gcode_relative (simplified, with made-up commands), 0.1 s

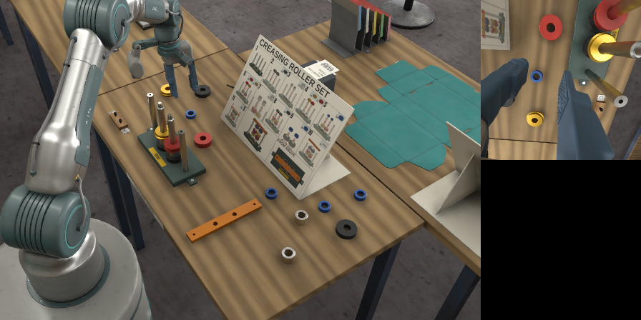R 594 327 157, -3 -11 -99, -94 35 -1, 46. Base. Camera -122 -680 1111, 49 50 -71, 72 -70 0

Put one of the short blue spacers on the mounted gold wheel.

G91 G1 X11.5 Y8.6 Z-22.3 A1.4 B-0.1 C-1.0 S46.1
